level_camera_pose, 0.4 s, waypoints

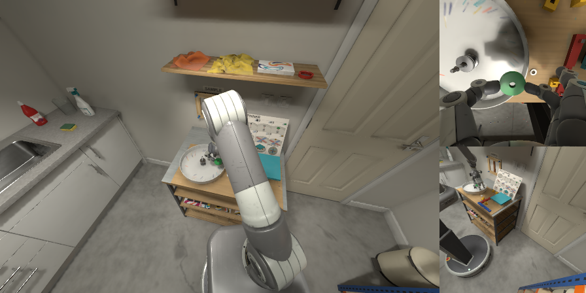R -10 791 585, 3 100 -1, 97 -3 -25, 44, tips 0 -35 158, 30 94 176, 0 32 160, -30 95 176. Base. Camera 1759, 0 74 67, 100 0 0
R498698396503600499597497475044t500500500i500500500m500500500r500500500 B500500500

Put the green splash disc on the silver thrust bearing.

R471695408503600499597497475029t500503498m500496499
